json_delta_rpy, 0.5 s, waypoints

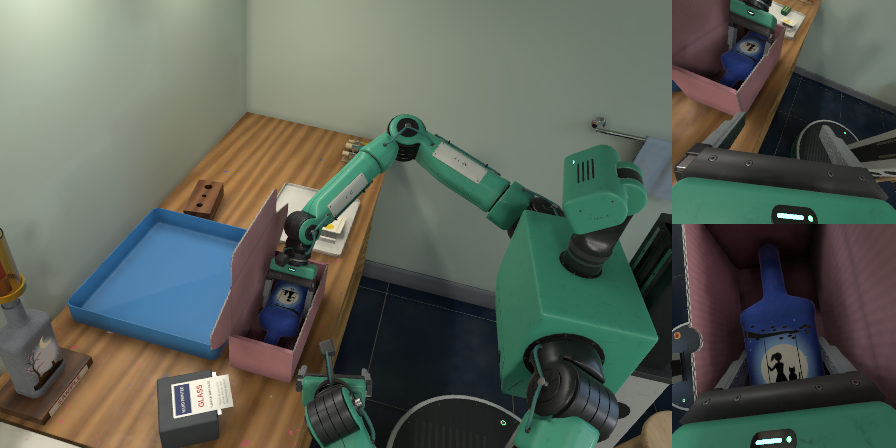R 639 -17 45, 3 47 -88, 100 -4 1, 93. L 479 208 143, 9 -80 -60, -98 -16 7, 110. Base. Camera 452 813 995, 9 -78 -62, -97 -20 11

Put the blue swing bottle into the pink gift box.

{"right": {"position": {"x": 0.0, "y": 0.5, "z": -6.6}, "rotation": {"roll": 0.1, "pitch": 0.0, "yaw": 0.0}, "grip": 0.71}, "left": {"position": {"x": -0.2, "y": -0.1, "z": 0.1}, "rotation": {"roll": 0.1, "pitch": 0.0, "yaw": 0.0}}}
